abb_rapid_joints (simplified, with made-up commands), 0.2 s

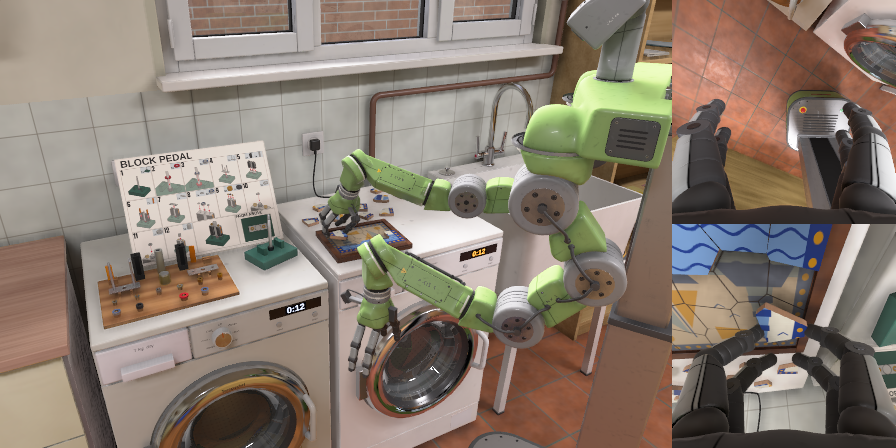R joints -15 30 39 37 135 103 102, 721 -87 898, 40 -13 -91, 49 86 9, 43, tips 19 -29 147, 18 30 147, -18 17 145, -18 -17 145. L joints 11 -38 67 83 58 -145 136, 380 258 811, 0 0 -100, 0 -100 0, 126, tips 18 74 147, 18 -74 147, -18 -74 147, -18 74 147. Torso joints 662. Base. Camera -82 1109 1603, 50 -75 -43, -83 -55 -1
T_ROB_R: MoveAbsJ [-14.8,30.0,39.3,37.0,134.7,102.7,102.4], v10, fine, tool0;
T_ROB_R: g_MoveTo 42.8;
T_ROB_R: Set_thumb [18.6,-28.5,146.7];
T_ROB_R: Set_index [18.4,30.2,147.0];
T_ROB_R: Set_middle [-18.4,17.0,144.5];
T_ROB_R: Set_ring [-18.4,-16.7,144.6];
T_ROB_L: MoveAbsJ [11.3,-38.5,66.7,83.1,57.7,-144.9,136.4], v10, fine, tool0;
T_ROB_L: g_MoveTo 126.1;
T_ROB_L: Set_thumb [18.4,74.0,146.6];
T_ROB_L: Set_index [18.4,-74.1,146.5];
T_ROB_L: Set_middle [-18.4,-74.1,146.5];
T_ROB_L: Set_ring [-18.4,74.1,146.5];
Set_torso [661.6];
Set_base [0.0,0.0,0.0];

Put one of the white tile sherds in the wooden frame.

T_ROB_R: MoveAbsJ [-14.8,30.0,38.4,37.2,135.3,101.7,103.0], v40, fine, tool0;
T_ROB_R: g_MoveTo 27.5;
T_ROB_R: Set_thumb [18.6,-20.0,144.6];
T_ROB_R: Set_index [18.4,16.9,143.9];
T_ROB_R: Set_middle [-18.4,17.4,144.1];
T_ROB_R: Set_ring [-18.4,-17.2,144.2];
Set_base [0.1,0.2,0.0];
